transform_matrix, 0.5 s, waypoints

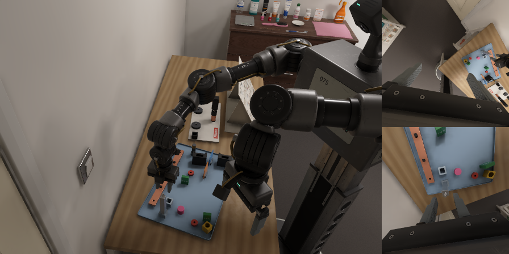R 635 -219 970, -1 0 -100, -69 73 0, 38. L 609 178 1338, 0 0 -100, 0 -100 0, 110. Base. Camera 929 482 1952, -37 -65 -66, -89 46 5
right matrix: -0.727 -0.687 -0.006 0.635 -0.687 0.727 -0.004 -0.219 0.007 0.001 -1.000 0.970; gripper: 0.038
left matrix: 1.000 -0.001 -0.001 0.609 -0.001 -1.000 -0.001 0.178 -0.001 0.001 -1.000 1.338; gripper: 0.110
base: 0.000 0.000 0.000

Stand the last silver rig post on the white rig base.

right matrix: -0.727 -0.687 0.000 0.639 -0.686 0.727 -0.004 -0.216 0.003 -0.003 -1.000 0.960
left matrix: 1.000 -0.001 0.000 0.608 -0.001 -1.000 0.000 0.177 0.000 0.000 -1.000 1.339
